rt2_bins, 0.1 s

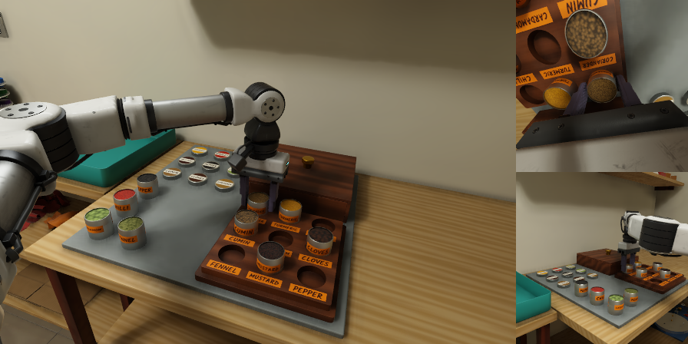R 787 -67 921, -1 -1 -100, 5 100 -1, 52. Base. Camera 242 -204 1302, 85 22 -48, 28 -96 5

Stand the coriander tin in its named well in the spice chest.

0 128 128 128 128 128 128 103 128 128 128
